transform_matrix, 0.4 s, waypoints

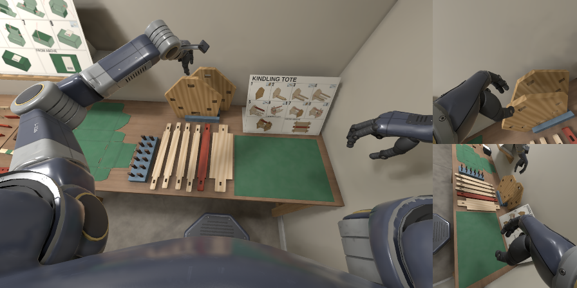R 320 -372 1238, 1 0 -100, 65 76 1, 41, tips 15 19 124, 24 74 125, 7 75 125, -10 40 66, -21 39 60. L 681 152 1208, 22 0 -97, -97 0 -22, 40, tips 15 -19 124, 24 -74 125, 6 -74 125, -10 -40 66, -21 -39 60. Base. Head 4 60. Camera 100 3 1604, 50 3 -87, 6 -100 0
right matrix: -0.762 0.647 0.008 0.320 0.647 0.762 0.004 -0.372 -0.003 0.008 -1.000 1.238; gripper: 0.041; thumb: 0.015 0.019 0.124; index: 0.024 0.074 0.125; middle: 0.007 0.075 0.125; ring: -0.010 0.040 0.066; little: -0.021 0.039 0.060
left matrix: -0.002 -0.975 0.224 0.681 -1.000 0.002 -0.004 0.152 0.003 -0.224 -0.975 1.208; gripper: 0.040; thumb: 0.015 -0.019 0.124; index: 0.024 -0.074 0.125; middle: 0.006 -0.074 0.125; ring: -0.010 -0.040 0.066; little: -0.021 -0.039 0.060
base: 0.000 0.000 0.000
head: 0.061 1.048

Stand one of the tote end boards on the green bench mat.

right matrix: -0.761 0.649 0.005 0.321 0.649 0.761 0.004 -0.372 -0.001 0.007 -1.000 1.238; gripper: 0.040
left matrix: -0.003 -0.971 0.241 0.694 -1.000 0.003 -0.003 0.159 0.003 -0.241 -0.971 1.184; gripper: 0.041
head: 0.058 1.047
